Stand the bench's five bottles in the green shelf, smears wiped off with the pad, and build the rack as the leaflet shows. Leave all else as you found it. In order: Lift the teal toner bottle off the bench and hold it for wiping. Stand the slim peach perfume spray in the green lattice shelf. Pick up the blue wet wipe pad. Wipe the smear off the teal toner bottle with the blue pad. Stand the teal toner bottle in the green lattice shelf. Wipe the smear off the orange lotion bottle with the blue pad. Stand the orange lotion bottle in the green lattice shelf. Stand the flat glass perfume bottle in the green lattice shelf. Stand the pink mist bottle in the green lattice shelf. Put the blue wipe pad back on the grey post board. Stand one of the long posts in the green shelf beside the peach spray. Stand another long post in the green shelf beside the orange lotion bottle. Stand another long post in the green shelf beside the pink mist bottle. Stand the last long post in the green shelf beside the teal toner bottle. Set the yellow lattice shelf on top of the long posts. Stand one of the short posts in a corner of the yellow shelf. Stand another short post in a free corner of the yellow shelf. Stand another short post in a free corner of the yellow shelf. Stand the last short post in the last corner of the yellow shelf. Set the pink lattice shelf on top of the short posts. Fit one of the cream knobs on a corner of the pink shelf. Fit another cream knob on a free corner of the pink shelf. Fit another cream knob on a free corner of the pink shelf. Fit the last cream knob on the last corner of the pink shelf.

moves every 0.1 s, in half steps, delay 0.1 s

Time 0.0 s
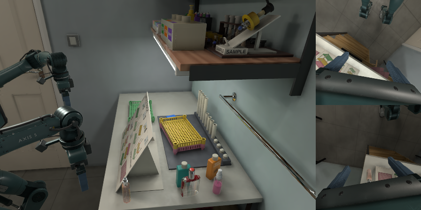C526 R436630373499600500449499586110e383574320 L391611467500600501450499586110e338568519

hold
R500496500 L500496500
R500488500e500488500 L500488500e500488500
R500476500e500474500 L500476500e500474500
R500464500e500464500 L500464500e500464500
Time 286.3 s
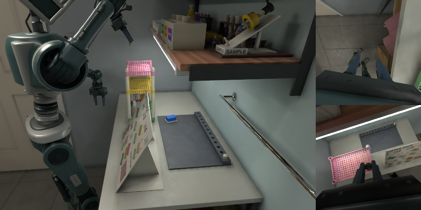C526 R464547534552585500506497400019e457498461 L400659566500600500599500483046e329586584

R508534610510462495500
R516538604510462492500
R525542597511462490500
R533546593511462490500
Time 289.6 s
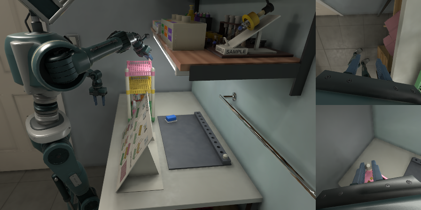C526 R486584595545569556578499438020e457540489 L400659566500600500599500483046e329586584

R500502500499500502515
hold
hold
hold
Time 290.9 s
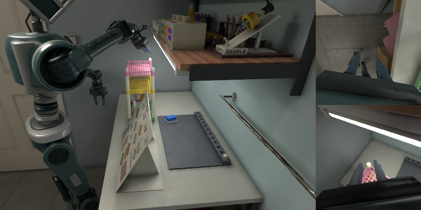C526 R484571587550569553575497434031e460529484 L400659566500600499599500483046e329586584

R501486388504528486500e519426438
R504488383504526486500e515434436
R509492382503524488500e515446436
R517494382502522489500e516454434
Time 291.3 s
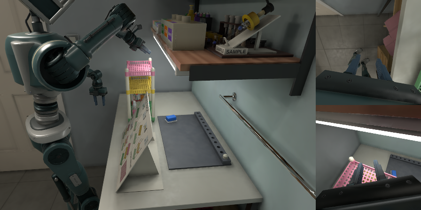C526 R484568563566561545561492421031e465513470 L400659566500600499599500483046e329586584

R518496383503518492500e517462433
R522498385503516492500e518468428
R524502385502514494500e519474426
R528508387502512494500e521482423
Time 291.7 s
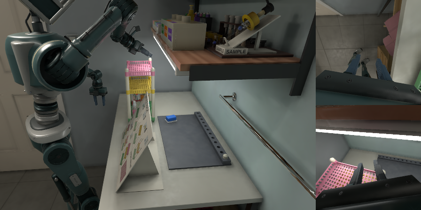C526 R488567538575555537550491414031e469504455 L400659566500600499599500483046e329586584

R529514388502508494500e523490420
R532522392500506496500e524500418
R533528393500504496500e536522411
R535540399e556558403
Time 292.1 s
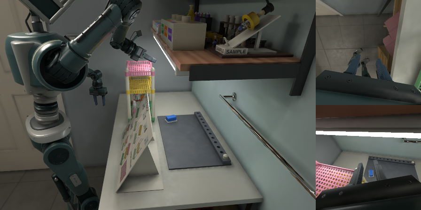C526 R495570515579551534545490411031e473502438 L400659566500600499599500483046e329586584

R537550402499500497500e561588394
R539558411498498499500e552604391
R539564418497496498500e538612386
R543570426497492498500e517614385
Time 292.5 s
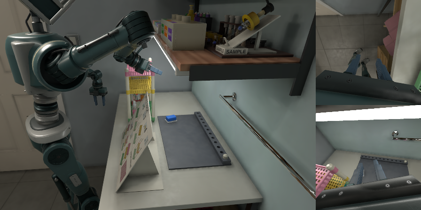C526 R503580495579550535546490412031e485519415 L400659566500600500599500483046e329586584

R549576432498492499500e498614389
R561574439499496502500e483600401
R572566447500502504500e477570428
R583560453502510508500
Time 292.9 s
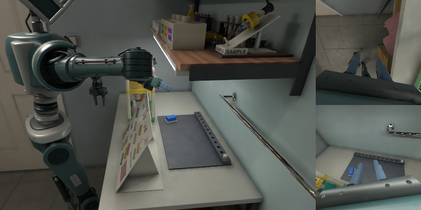C526 R514596481577551538550489414031e486542392 L400659566500600500599500483046e329586584

R588556457503520509500
R590556453505526510500
R588558452505528510500
R583562449505526510500
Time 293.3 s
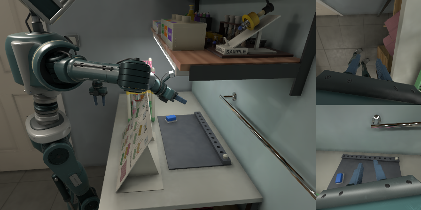C526 R533608472578556528537495407031e484548387 L400659566500600500599500483046e329586584

R580564447502526511500
R578566446502526511500
R575566446502526508500
R574568445502526508500
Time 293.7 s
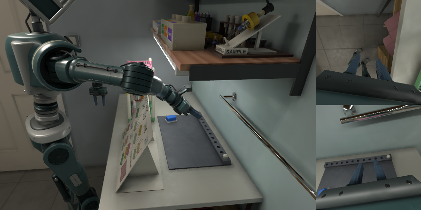C526 R551622461578561514518499402031e485552390 L400659566500600500599500483046e329586584

R572568444502526508500
R570570443502524508500
R569570445500524507500
R564564449500522507500
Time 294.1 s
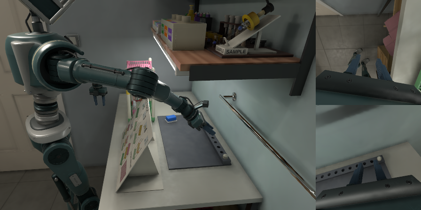C526 R567638449575566501500501400031e488557397 L400659566500600500599500483046e329586584

R555556455500520507500
R542544465500514504500
R529530478500510504500
R515516488
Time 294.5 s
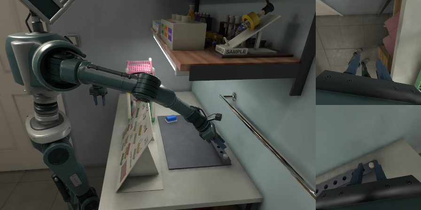C526 R577649440571570491487501401031e491565407 L400659566500600500599500483046e329586584

R505504496500502500500
hold
R500500500
hold
hold
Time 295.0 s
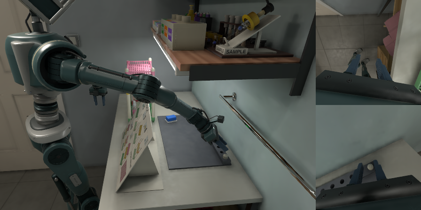C526 R579650439571570490485500401031e491567409 L400659566500600500599500483046e329586584

R503512499
R506528499
R508538498
R510540499
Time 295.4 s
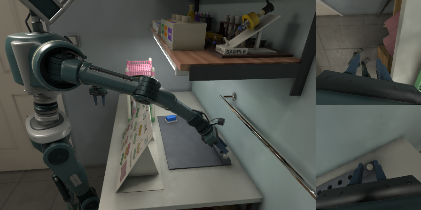C526 R580654439570570490485501401031e491569411 L400659566500600500599500483046e329586584

R510536499
R507530500
R506520499
R503512499
